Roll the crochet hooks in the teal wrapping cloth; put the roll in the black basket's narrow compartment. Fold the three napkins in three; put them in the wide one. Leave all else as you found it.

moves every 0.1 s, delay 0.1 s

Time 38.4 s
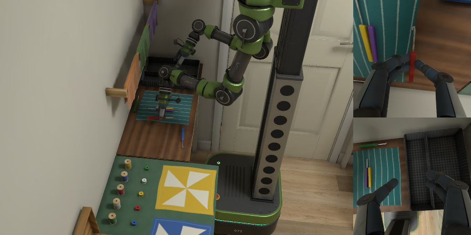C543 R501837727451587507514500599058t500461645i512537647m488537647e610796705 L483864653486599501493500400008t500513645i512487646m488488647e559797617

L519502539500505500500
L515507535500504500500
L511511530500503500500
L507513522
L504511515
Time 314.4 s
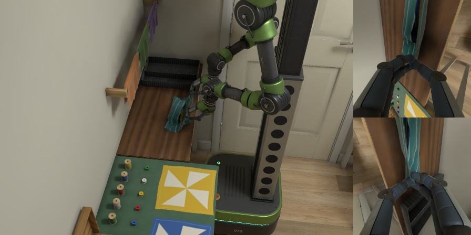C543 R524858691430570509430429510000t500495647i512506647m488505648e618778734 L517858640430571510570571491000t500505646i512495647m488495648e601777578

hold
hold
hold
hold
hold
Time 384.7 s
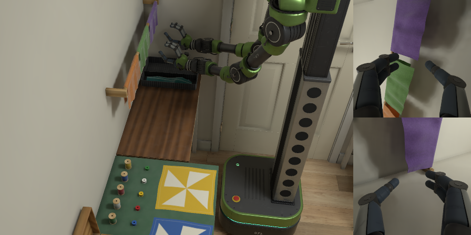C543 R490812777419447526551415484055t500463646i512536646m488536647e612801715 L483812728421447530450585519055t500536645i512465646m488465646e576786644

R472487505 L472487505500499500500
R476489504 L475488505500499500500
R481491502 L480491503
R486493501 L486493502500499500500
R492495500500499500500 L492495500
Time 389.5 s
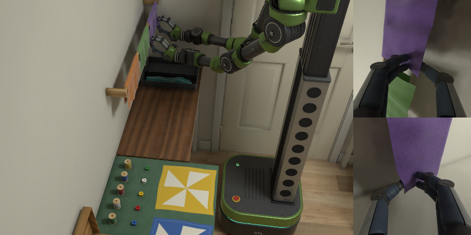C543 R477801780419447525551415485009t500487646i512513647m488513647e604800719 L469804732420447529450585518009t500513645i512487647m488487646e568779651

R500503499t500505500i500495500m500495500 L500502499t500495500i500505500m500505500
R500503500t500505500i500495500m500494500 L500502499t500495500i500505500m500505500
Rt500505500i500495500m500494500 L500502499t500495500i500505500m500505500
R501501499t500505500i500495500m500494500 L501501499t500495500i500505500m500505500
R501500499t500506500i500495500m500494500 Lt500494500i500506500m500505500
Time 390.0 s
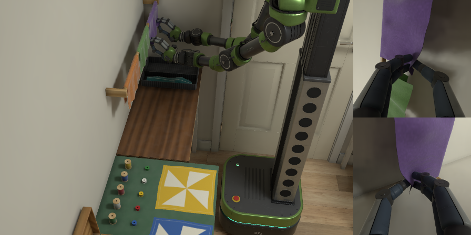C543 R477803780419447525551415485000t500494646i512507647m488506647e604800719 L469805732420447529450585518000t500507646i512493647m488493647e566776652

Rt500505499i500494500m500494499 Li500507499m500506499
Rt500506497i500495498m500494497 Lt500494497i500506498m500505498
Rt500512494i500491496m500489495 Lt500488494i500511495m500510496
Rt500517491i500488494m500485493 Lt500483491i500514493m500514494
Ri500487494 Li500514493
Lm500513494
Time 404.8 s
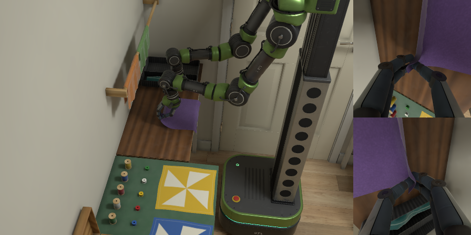C543 R490861694457590506411456512000t500496646i512505647m488505648e586795705 L484861645456590506589544488000t500504646i512495648m488495648e574796612

R519497498501500505500 L519497497501501505500
R520499498501500506500 L519499498501501505500
R519501498501500506500 L519501498501500506500
R519504498501500506500 L519504498501500506500
R519506498500500505500 L519506497500500505500
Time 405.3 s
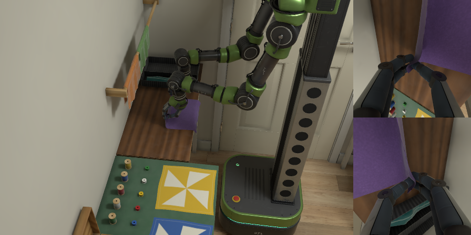C543 R498860693450586507415449512000t500496646i512505647m488505648e597799706 L491860644450586507585551488000t500504646i512495648m488495648e585799609

R519508498500500505500 L519508497500500505500
R518509498500500505500 L518509497501500505500
R517511498501500505500 L517511498501500505500
R517512498501500504500 L516512498501500504500
R515513498501500504500 L516513498500500504500
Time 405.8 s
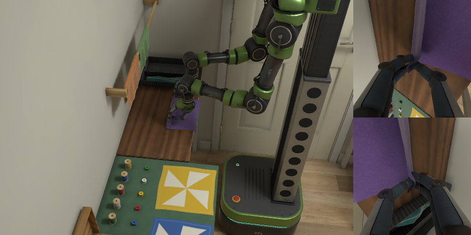C543 R504864692444582508418443511000t500496646i512505647m488505648e607801707 L498864643444582508582557489000t500504646i512495648m488495648e594801605

R514513498 L515513498500500503500
R513513498500500502500 L513512498
R511511499500500502500 L511510498501500502500
R509508499 L509508499
R506506499 L506506499
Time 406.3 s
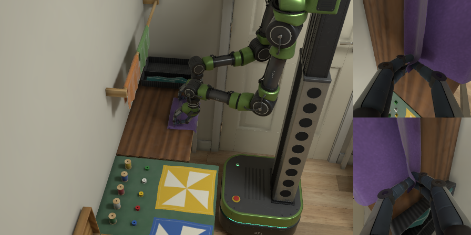C543 R509869691441580509420441511000t500496646i512505647m488505648e612801708 L503869643441580508580560489000t500504646i512495648m488495648e599801603

R504503499 L503503500500500501500
R502501500
hold
hold
R501498500t500514493i500489495m500487494 L502498500t500486493i500512495m500511495
R502497500t500502497i500500498m500498497 L502497499t500498497i500501498m500500498
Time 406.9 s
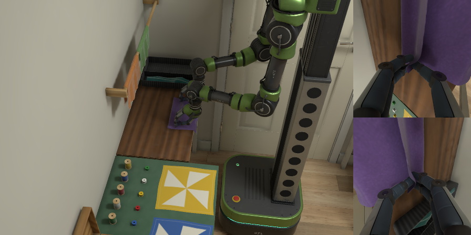C543 R510870691441580509421440511000t500496646i512505647m488505648e613801708 L504870643440580508579560489000t500504646i512495648m488495648e600801603

R502496500t500483500i500515500m500515499 L503496499t500517499i500485499m500485499
R503496500t500476500i500525499m500520499 L502496499t500524500i500475499m500475499
R503496499t500474501i500524500m500525500 L503496500t500526501i500476500m500476500
R503496499t500485500i500515500m500516500 L503496500t500515500i500485500m500485500
R502495500i500506500 L503496500i500494500m500494500
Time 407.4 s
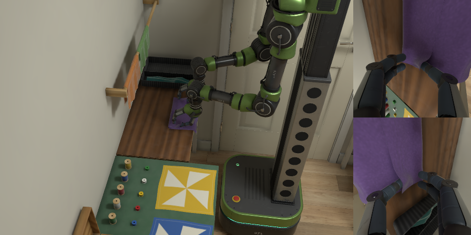C543 R511869691441580509421440511037t500472646i512527647m488526647e613801708 L504869643440580508579560489039t500528646i512473647m488473647e601801602

R503496500 L503496500
R504496500500500501500 L504496499
R507496499500500502500 L507496499500500501500
R512495498500499503500 L511495498500500502500
R516494498500499504500 L516494498500500503500
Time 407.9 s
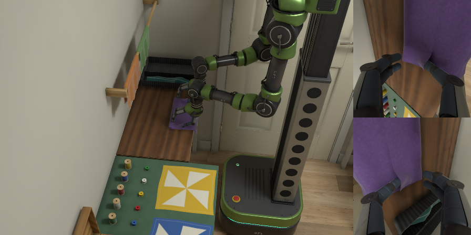C543 R513867691440580509421439511045t500468646i512530647m488531647e616801709 L506868642440580508579561489045t500532645i512470647m488470647e603802601

R520495498501500505500 L520494498501500504500
R523495498501500506500 L524495498501500505500
R525496498501500506500 L525496498501500507500
R526497498501500507500 L526497498501500508500
R526498498501500508500 L526498498501500508500
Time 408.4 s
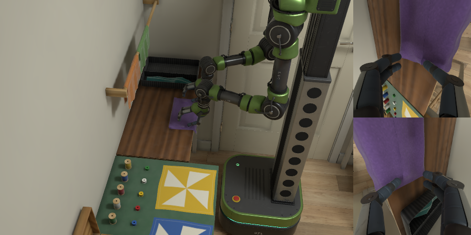C543 R521865690434575509426434510045t500468646i512530647m488531647e628801712 L514865641435575509574566490046t500532645i512470647m488470647e613801595

R527499499501500509500 L526499498501500508500
R527499499501500509500 L526499499501500509500
R526500499501500509500 L526500499501500509500
R525502499501500509500 L526502498501500509500
R523505499501500508500 L524504498502500508500
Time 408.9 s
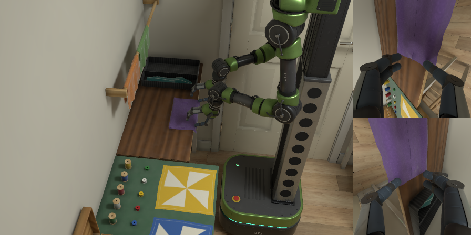C543 R531865689426566511434425509045t500468646i512530647m488531647e640799719 L524865641426567510566574490046t500532645i512470647m488470647e623798586

R519509499500499508500 L520509498502500508500
R515514499500499508500 L515514499501501507500
R511519499501500507500 L511519499501501507500
R507522499501500507500 L508522500501500507500
R504522499501500506500 L504523500501500506500
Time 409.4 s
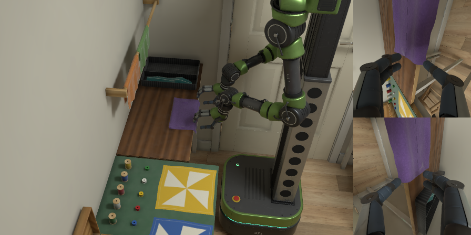C543 R537870689419558511443418508045t500468646i512530647m488531647e645797723 L531870640419558511558581492046t500532645i512470647m488470647e626797580

R500521500500500505500 L500521500501500505500
R494517501 L494517501
R488513502500500502500 L488513501500500502500
R485508502 L485508502
R484504502 L484504502500500501500
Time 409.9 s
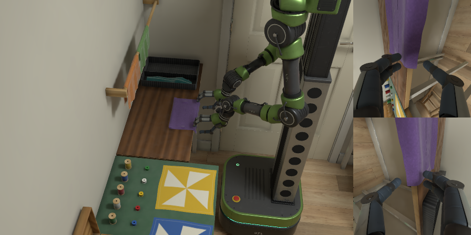C543 R535877689416553512448415507045t500468646i512530647m488531647e642798722 L529877641416553511553585493046t500532645i512470647m488470647e623798582

R486501502 L486501502
R489499501 L489500501
hold
hold
hold
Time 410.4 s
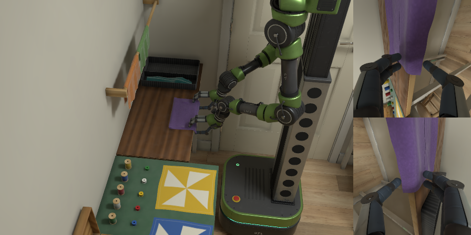C543 R531878690416553511448415507045t500468646i512530647m488531647e640799719 L524878641416553511552585493046t500532645i512470647m488470647e622799585

hold
R497499500 L497498501
R495499501 L495498501
R495498501 L494498501
R496498501 L496498501
R499496500 L499496500
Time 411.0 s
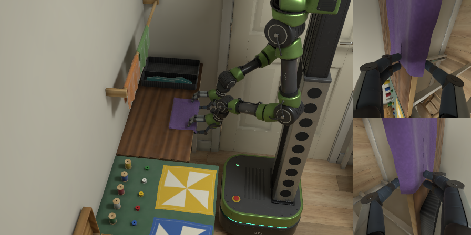C543 R529878690416553511448415507045t500468646i512530647m488531647e639799719 L522878641416553511552585493046t500532645i512470647m488470647e621799586

R501495500 L501494500
R503494500 L503493499
R503493500 L503493499
R503492499 L503492500t500499500
R503491499t500501500 L503491500
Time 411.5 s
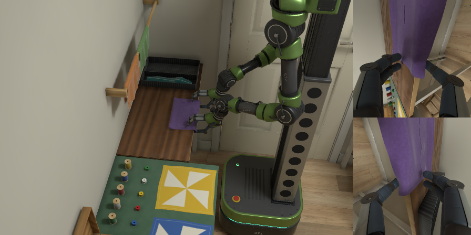C543 R530876690416553512448415507046t500468646i512530647m488531647e640799719 L523875641416553511552585493046t500532645i512470647m488470647e622799585

R503490499 L503491500
R504491500 L504491499
R504492500 L504492500
R504494500 L504494500
R503496499 L503496500
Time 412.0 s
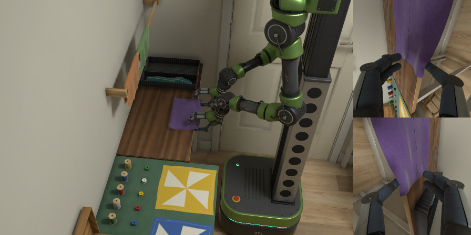C543 R531872690416553512448415507045t500469646i512530647m488531647e642798720 L524872641416553511552585493045t500532645i512470647m488470647e624798584

hold
hold
hold
hold
hold
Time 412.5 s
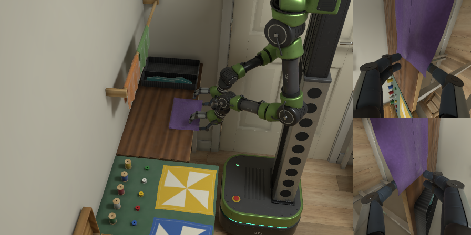C543 R531871690416553511448415507045t500469646i512530647m488531647e642798721 L525871641416553511552585493045t500532645i512470647m488470647e624798583

hold
R501500500t500505500i500495500m500494500 L501500500t500495500i500505500m500505500
R502501500 L502501500
R502502500t500505500i500495500m500494500 Lt500495500i500505500m500505500
R503502500t500505500i500495500m500494500 L503502499t500495500i500505500m500505500
R503502500t500505500i500495500m500494500 L503502499t500495500i500505500m500505500
R503502500t500506500i500495500m500494500 L503502499t500495500i500505500m500505500
